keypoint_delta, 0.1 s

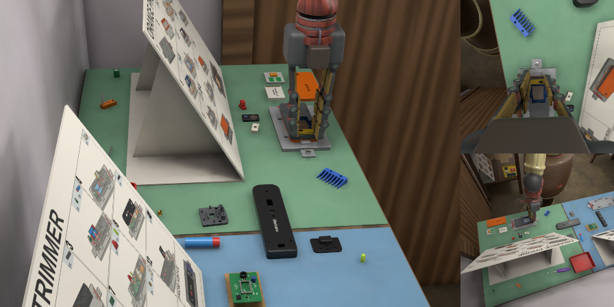R 146 570 1007, 1 100 1, -99 1 -11, 29. Base. Camera 1418, 1 53 85, 100 -2 0

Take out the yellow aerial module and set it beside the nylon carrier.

R500499501491500498510500499 B500500500
